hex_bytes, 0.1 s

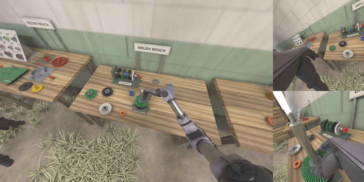R 46 652 374, -63 66 -42, -48 9 87, 25, tips 17 19 124, 23 72 125, 5 45 63, -12 43 55, -28 40 51. L -384 320 35, 0 100 0, 46 0 -89, 96, tips 15 12 123, 26 -105 124, 5 -106 125, -16 -106 122, -40 -102 103. Base. Head -27 55. Camera 782, 0 82 57, 100 0 0

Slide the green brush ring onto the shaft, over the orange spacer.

7EC8067717F981681DBBE8007F17FF800800800800800800800800800800800800800800800800800800000800800800800800800800800800800800800800800800800800800800800
